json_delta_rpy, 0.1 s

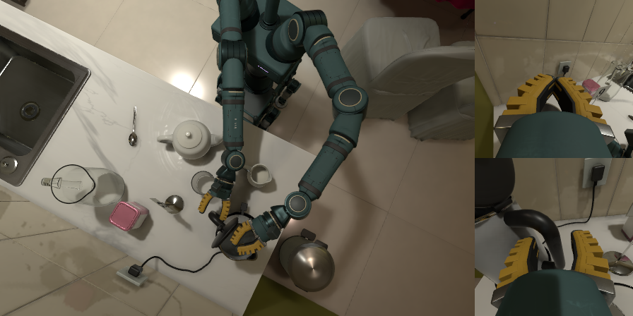R 786 297 151, 94 26 -21, 26 -97 0, 50. L 798 412 329, 93 -36 -8, -36 -93 0, 0. Camera 708 344 1124, -13 -9 -99, -59 81 0

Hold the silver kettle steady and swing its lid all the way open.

{"right": {"position": {"x": -3.2, "y": -0.6, "z": 0.9}, "grip": 0.63}, "left": {"position": {"x": -5.7, "y": 4.8, "z": 5.8}, "grip": 0.01}}
